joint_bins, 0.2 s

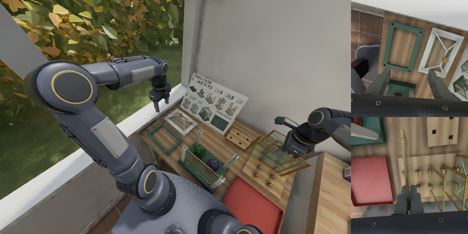R joints 5 16 8 99 -24 69 -63, 434 -259 247, -1 0 -100, 97 -25 -1, 4. L joints 10 7 6 99 -21 74 -96, 402 318 285, 0 0 -100, 99 -12 0, 68. Torso joints 531. Base. Camera 39 37 740, 56 31 -77, 48 -88 0

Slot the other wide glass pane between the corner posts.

111 123 136 127 130 141 149 0 128 128 128 128 128 128 128 159 128 128 128 128
